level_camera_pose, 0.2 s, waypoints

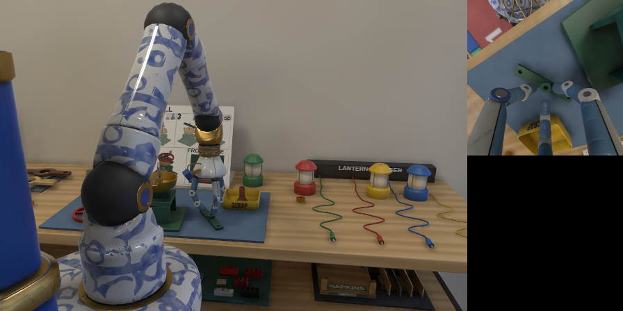R -63 452 1037, 1 100 -5, -40 5 91, 29, tips 0 -23 147, 19 11 147, -19 11 147. Base. Camera 503, 0 28 96, 100 0 0
R484613509501600495460505591029t500500500i500500500m500500500 B500500500

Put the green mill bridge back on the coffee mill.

R484616509502600494460506591032t500498500i501501500m499501500
